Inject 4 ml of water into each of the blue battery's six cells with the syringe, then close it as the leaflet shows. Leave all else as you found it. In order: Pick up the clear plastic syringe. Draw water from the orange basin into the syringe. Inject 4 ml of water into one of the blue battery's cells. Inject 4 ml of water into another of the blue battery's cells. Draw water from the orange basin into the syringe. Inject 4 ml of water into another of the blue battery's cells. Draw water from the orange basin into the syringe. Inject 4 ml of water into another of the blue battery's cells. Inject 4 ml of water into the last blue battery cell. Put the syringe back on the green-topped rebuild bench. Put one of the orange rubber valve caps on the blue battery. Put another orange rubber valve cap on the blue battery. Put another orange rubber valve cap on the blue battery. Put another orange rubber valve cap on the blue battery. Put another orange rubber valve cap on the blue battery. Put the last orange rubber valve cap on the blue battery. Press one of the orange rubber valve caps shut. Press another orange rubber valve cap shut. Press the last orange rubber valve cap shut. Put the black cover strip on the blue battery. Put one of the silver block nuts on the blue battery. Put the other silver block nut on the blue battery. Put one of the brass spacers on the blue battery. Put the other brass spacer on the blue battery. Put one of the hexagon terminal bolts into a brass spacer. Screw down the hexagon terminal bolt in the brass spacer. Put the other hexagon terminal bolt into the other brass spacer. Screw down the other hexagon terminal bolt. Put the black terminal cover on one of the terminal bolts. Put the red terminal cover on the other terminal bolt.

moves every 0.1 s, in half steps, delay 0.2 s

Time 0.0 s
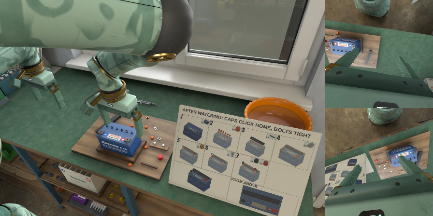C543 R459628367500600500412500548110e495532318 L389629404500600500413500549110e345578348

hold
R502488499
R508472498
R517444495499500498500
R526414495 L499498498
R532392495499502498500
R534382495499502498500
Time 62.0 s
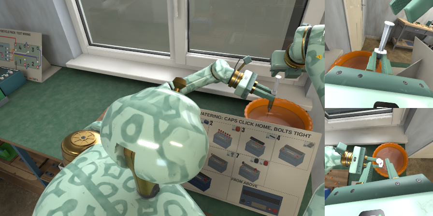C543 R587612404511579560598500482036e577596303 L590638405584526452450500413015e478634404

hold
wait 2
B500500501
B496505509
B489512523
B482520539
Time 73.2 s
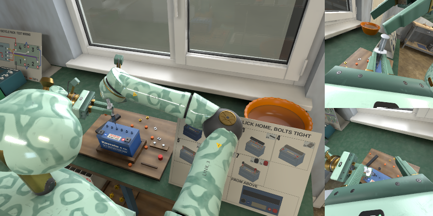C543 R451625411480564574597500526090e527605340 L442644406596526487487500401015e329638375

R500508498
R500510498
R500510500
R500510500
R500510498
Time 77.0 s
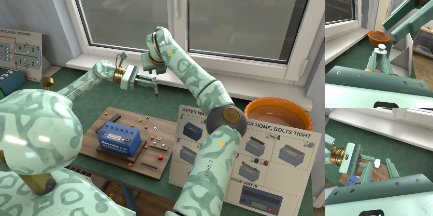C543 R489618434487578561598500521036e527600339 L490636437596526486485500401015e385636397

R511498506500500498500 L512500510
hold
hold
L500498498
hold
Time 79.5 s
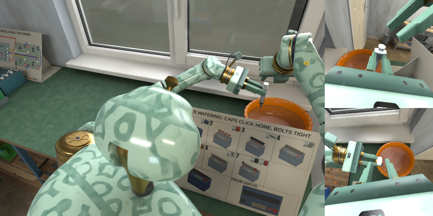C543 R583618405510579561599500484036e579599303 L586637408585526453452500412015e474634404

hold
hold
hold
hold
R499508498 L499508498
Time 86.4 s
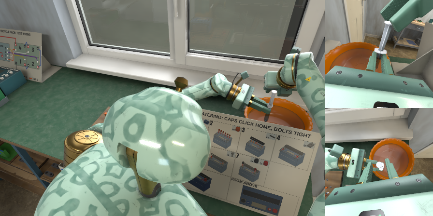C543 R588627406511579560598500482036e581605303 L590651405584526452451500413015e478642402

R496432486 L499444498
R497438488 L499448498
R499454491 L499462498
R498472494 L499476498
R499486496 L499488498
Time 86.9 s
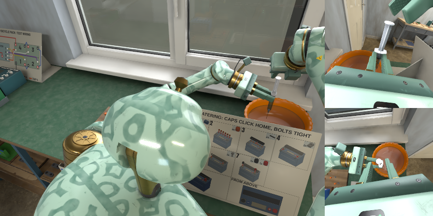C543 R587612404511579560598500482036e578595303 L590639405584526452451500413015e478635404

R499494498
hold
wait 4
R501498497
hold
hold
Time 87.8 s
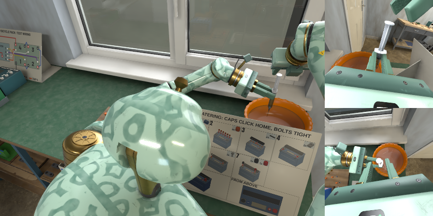C543 R587611403511579560598500482036e578594302 L590638405584526452451500413015e478635404

hold
B498502504
B493508516
B485516531
L491496504 B478524546
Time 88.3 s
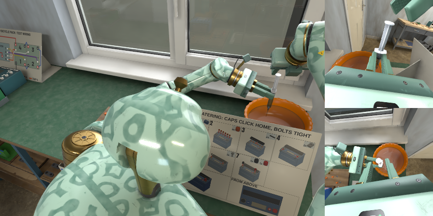C543 R583611405510579560599500484036e575594305 L586638407585527454452500412015e473635404

B473529558
B469532564
R499498498 B468533566
B470531564
B473528556
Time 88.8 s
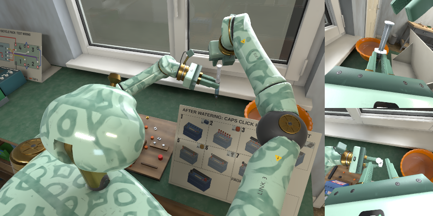C543 R529611428497579561600500506036e544594328 L532638430593526473473500404015e423635403

B479523544
B486515529
B494506513
hold
hold
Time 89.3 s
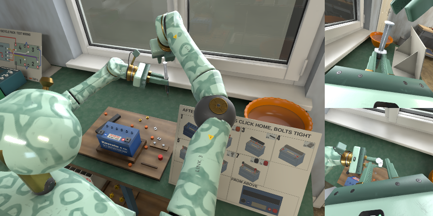C543 R492611436489579560598499520036e521594339 L494637439596526487486500401015e391635396

hold
hold
hold
hold
hold
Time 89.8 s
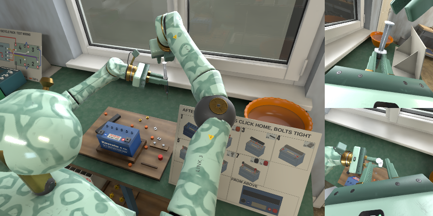C543 R493611436488579560598500520036e522594339 L495638439596526487486500401015e391635396

hold
R490496492502500500503 L488498492
R476494485502500502510 L472496486
R458492476504498501500 L451494474
R440490468507496503511 L430492462
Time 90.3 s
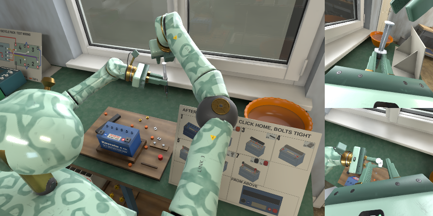C543 R491610435488579561598500520046e523594339 L493638437596526487487500401015e387636397

R428486458509496502500 L414490453
R418484452511496502510 L402490445
R413484449511496504500 L398490444
R411484450509496504510 L398490444
R414484451509496502500 L400490444500502500500
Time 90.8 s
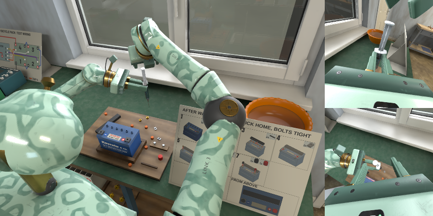C543 R471607424485573567597500523067e526593337 L469635425596526488488500401015e359640392

R414484453509496502509 L400490444
R418488454509496504500 L405492447
R427494456509496502504 L414496453
R444506467506496501500 L435504463
R460518478504498501500 L453512473
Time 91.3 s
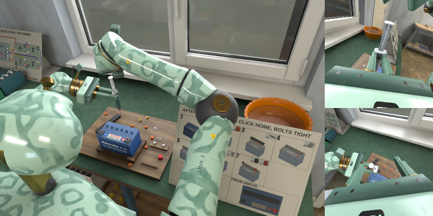C543 R449604411481566573597500526090e521589338 L443634412596526488488501401015e332636379

R479526488502498502500 L477520487
R492528493 L491520496
R500522498 L498516498
R500514498 L500510498
R500506498
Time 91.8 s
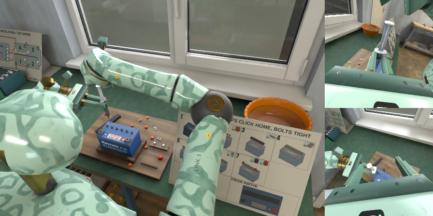C543 R443610408480564574596500527090e520592339 L437638408596526487487500401015e326635373

hold
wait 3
R502500500 L500500500
R503502503
R503506505 L500502500
R501506506 L500504500
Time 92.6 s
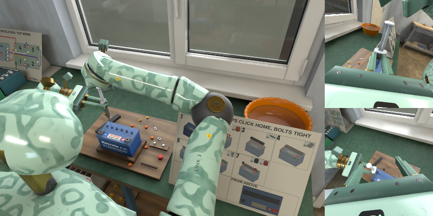C543 R444612408479564574596500527090e520593339 L437639408596526487487500401015e326636373

R504506507 L500504500
R504506507 L500504500
R504506507 L500504500
R503506505 L500504498
R503508503 L500504498
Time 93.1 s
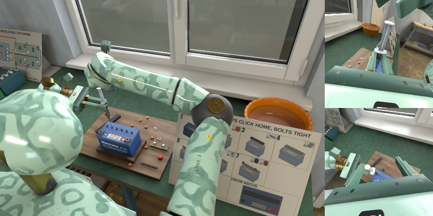C543 R445613411480564574596500527090e520594340 L437640408596526487487500401015e326636373

R503508503 L500506500
R502508502 L500506500
R502510502 L500506498
R502510502 L500506498
R502510502 L500508498
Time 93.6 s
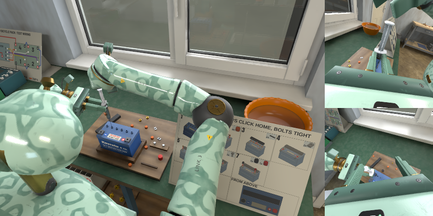C543 R445616412479564574596500527090e521596340 L437642408596526487487500401015e326637373

R502510500 L500508498
R502510500 L500506498
R502508500
R500508500 L500500500
R500510500 L500500500
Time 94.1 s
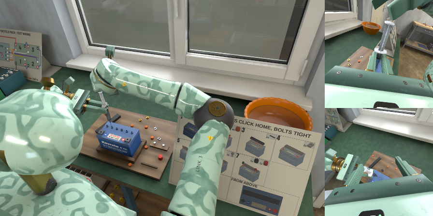C543 R446619413479564574596500527090e522598341 L437644408596526487487500401015e326637372

R500510498
R500510498
R500510498
R500510498
R500510500
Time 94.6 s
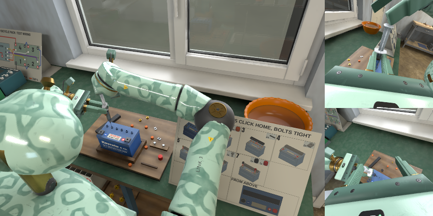C543 R446622413479564574596500527090e522600341 L437644408596526487487500401015e326637372

R500510500
R500512498
R502512498
R502510500
R500508500
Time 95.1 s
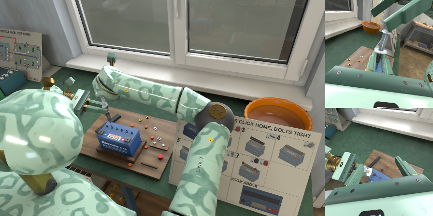C543 R446624413479564574596500527090e522601341 L437644408596526487487500401015e326637372

hold
R500502498
hold
hold
hold
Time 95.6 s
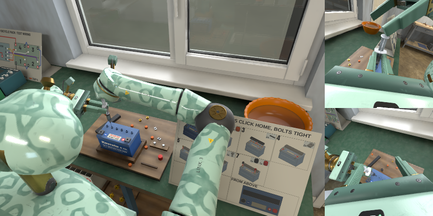C543 R446626413479564574596500527090e523602341 L437644408596526487487500401015e326637372

hold
R500492498 L500494498
R500486498 L500490498
R500476500 L500484498
R498472500 L500482498
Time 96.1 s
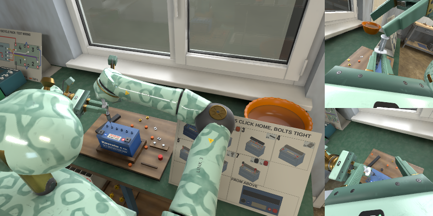C543 R446625413479564574596500527090e522601341 L437643408596526487487500401015e326637372

R492476500 L494484501
R485482499 L489486504
R477490499 L481492508
R473496500 L477498509
R475500499 L481500506
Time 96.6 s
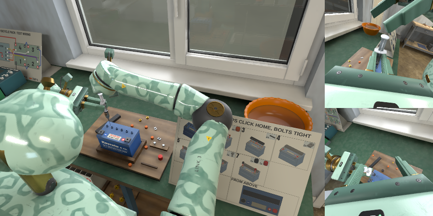C543 R443620413479564574596500527090e519598342 L434640409596526487487500401015e325635372

R484500499 L488500503
R494498499 L494500501500498500500
R498498498
hold
hold
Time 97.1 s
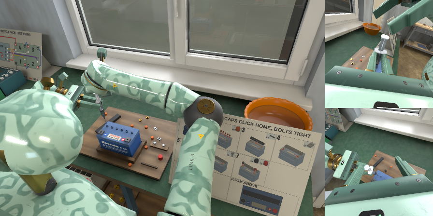C543 R439620413480564574596500527090e516597343 L431640411596526488488500401015e324634371

hold
R502500500 L502500498
R503504503 L502502498
R503506503 L500506498
R502508502 L500506498
R502508502 L500506498
R502510502 L500508500
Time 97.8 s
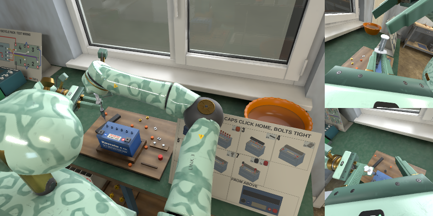C543 R440621414479564574596500527090e516598343 L431641411596526488488500401015e324635370

R502510502 L500508500
R502510502 L500506498
R502510500 L500506498
R502508500 L500506500
R502508500
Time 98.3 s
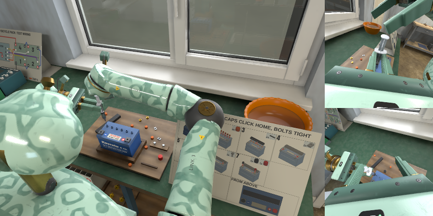C543 R440624415479564574596500527090e517600343 L431643410596526488488500401015e324635370

R500508500
R500508500 L500500498
R500508500
R500510498
R500510498
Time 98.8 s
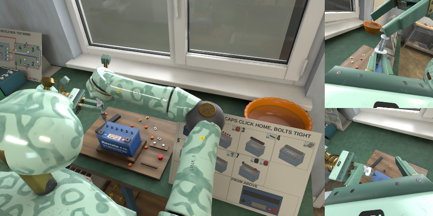C543 R440627415479564574596500527090e517602343 L431644411596526488488500401015e324636370

R500510498
R500510498
R500510500
R500510500
R500510498
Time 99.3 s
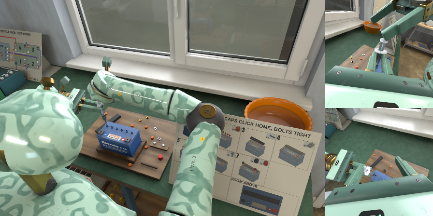C543 R440629415479564574596500527090e517603344 L431644411596526488488500401015e324636370

R502510498
R502510498
R500510498
R500508500
R500506500
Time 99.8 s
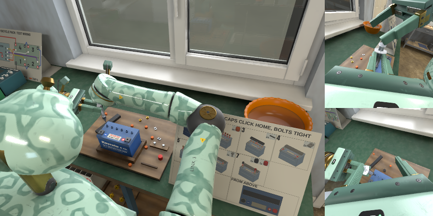C543 R440632415479564574596500527090e518605344 L431644411596526488488500401015e324636370

hold
R500498498500500500500 L500498498500500500500
hold
hold
hold
hold
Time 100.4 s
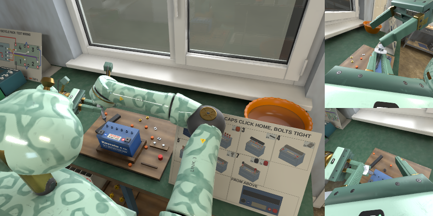C543 R440632415479564574596501527090e518605344 L431644411596526488488500401015e324636370

hold
R503488493
R505474485 L500498500
R509454474 L500490498
R512442463498500498493 L500480498
R530450449493500497500 L500464498
R550470438487500497487 L500454500496496501500
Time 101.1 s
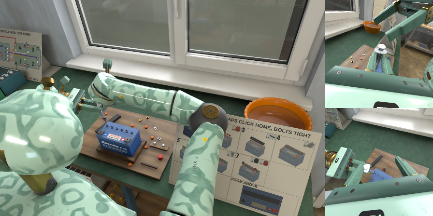C543 R442624409479565574596500527083e520599342 L431642411596526488488500401015e324635370

R573496429480500494500 L503460505486486501500
R587518422474500493486 L503472512476474503500
R594528416470500492500 L502488518462462506500
R598532413469500490487 L503500522452452506500
R598532413469502490500 L501508524448446507500
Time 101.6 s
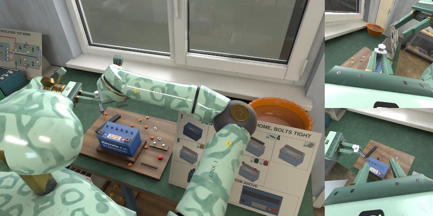C543 R460623392482576562596500527056e538595330 L432634413596528498502486401015e322630370

R598532415469502490486 L500510527448446507500
R598532413469500490500 L500512527448446507500
R600532413468500493492 L500516527446446508500
R600530413468500493500 L498518529446444508500
R600530413469500490500 L499518531446444508500
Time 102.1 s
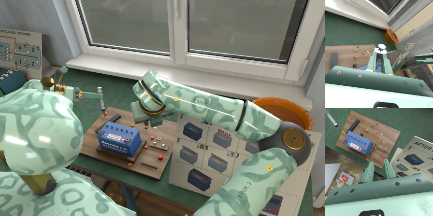C543 R486631369489591540596500527021e556597311 L432637420587541528548446431015e322626371

R597530411469500490500 L499522531446444508500
R598528413469500490500 L499526531446444508500
R594528416469500490500 L501528533446444508500
R585524422472500492500 L501532534447446509500
R565518441478500494500 L504536538447446509500
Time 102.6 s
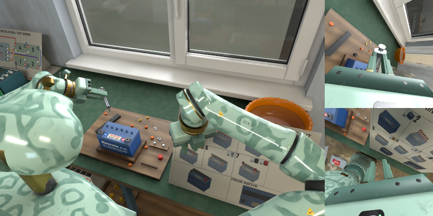C543 R513639346497599514596499527021e567600287 L432643429565564541572430496015e333628381

R543512462485500495500 L505540540446446508500
R522506481 L505544542446446508500
L508548545447446509500
L513552550447446509500
L516554554448446507500
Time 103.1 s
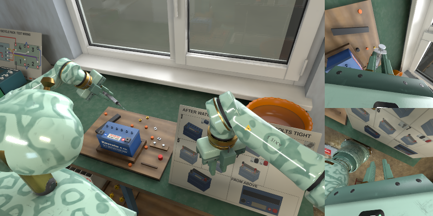C543 R526643335500600500596500527021e568602278 L433654440540587529561451563015e353627393

L516554556452450506500
L516554554456456505500
L513544542468466505500
L511532530480476502500
L505516515490486502500
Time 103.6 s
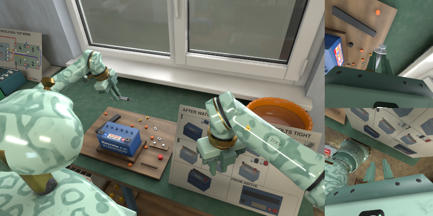C543 R526643335501600500596499527021e568602278 L437669455526597501525493597015e380625398

L501504504496496501500
L500500500
hold
hold
B502504496
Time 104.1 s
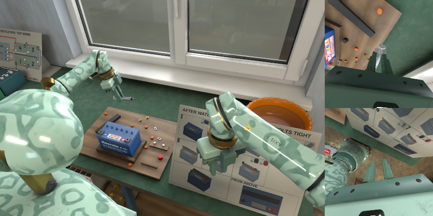C543 R526643335501600500596499527021e568602278 L438672458524597496516500599015e387624398

B506512486
B510521476
B514529468
B517534461
B519537457
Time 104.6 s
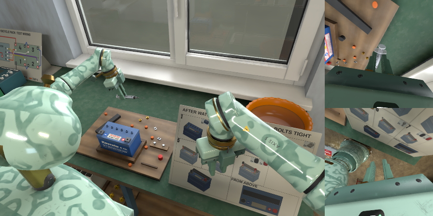C543 R525643335500600500598500522021e563602275 L443672462524597495522500598015e390624408

L500498500 B519537458
B517534461
B514528468
B510520477
B506511488
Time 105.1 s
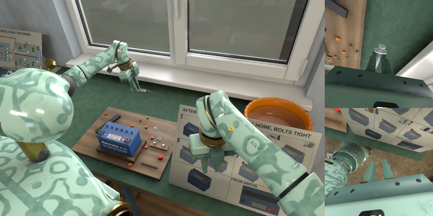C543 R520643337501600500600499507021e550602272 L460672475523597491536500593015e398624428

hold
hold
L499500498
L496518500
L494538501
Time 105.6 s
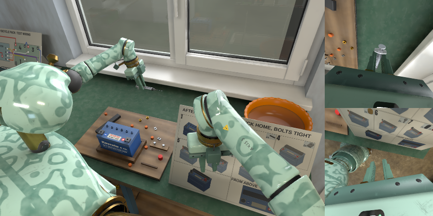C543 R520643337501600500600499504021e548602272 L463672477523597490539500592015e400624431

L492560502
L494574501
L499570498
L504558498
L504540498
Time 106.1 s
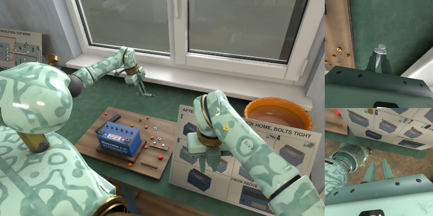C543 R520643337501600500600499504021e548602272 L462687477523597490539500592015e400632430

L503524496
L501512497
hold
hold
hold
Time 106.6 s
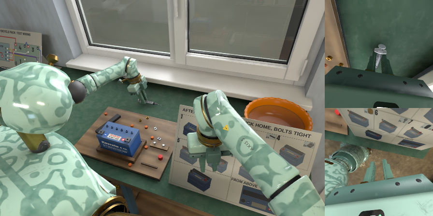C543 R520643337501600500600499504021e548602272 L463695477523597490539500592015e401635429

hold
hold
L500498500
hold
L500498500
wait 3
L500500500
L500504500
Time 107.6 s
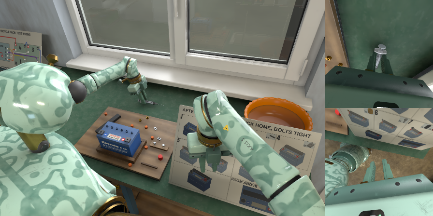C543 R520643337501600500600499504021e548602272 L463695477523597490539500592015e402635429

L499508498
L499510498
L500508500
L500508500
L499508498
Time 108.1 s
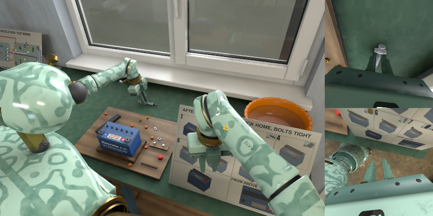C543 R520643337501600500600499504021e548602272 L463697477523597490539500592015e403636428

L500498500
hold
hold
hold
hold
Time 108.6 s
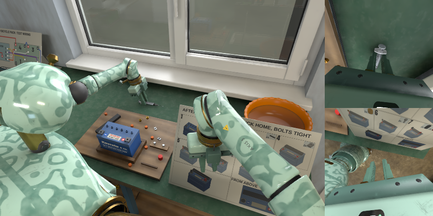C543 R520643337501600500600499504021e548602272 L463697477523597490539500592015e403636428

hold
L499498498500500500513
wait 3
L500496500
L497488499
L492474497
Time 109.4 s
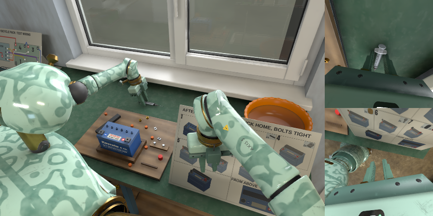C543 R520643337501600500600499504021e548602272 L463697477523597490539500592028e403636428

L483458493501500502500
L473446480502500504500
L459440456503500505500
L447438432503500507496
L438436417502500508500
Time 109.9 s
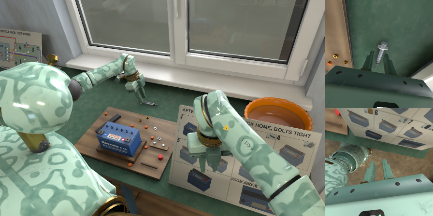C543 R520643337500600500600500504021e548602272 L459687474521597492539499592028e388633433

L435436411501500511500
L433438408501500511500
L435436407501500511497
L433436408501500511500
L434436410502502513500
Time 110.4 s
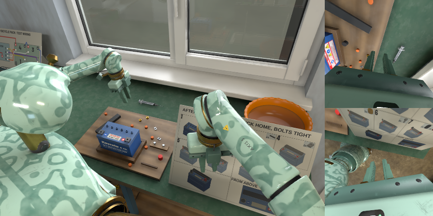C543 R520643337500600500600500504021e548602272 L442670451513599496538498592021e364627434

L434436410502502513500
L437436411501500511500
L438440412503500510500
L446448424503500510500
L461460446499500507500
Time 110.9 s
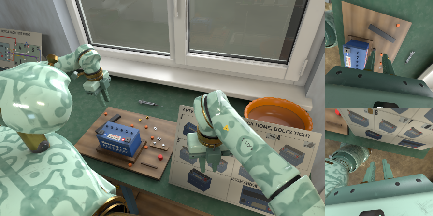C543 R520643337500600500600500504021e548602272 L425652427504600500539499592021e352618431

L477476467498500505500
L490490485
L497496495
hold
hold
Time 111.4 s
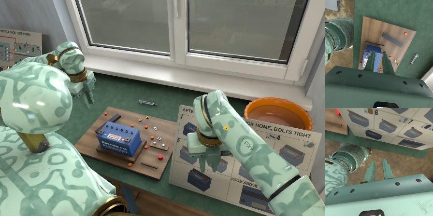C543 R520643337501600500600499504021e548602272 L417645417500600501539499592021e351614431

L508504503
L520512508
L539534517
L555556527
L567574532500502500500
